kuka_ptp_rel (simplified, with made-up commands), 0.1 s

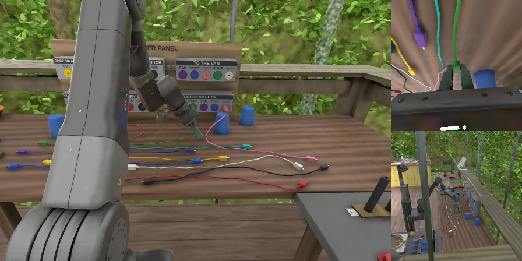R joints 6 45 90 -46 45 107, 596 -220 51, 9 -52 -85, 98 17 0, 13. Torso joints 380. Base. Camera -136 -151 443, 89 -7 -46, -7 -100 2

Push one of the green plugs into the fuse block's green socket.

PTP_REL {A1 0.36, A2 -1.27, A3 0.96, A4 -0.62, A5 -2.40, A6 -3.15}
GRIP(0.3)
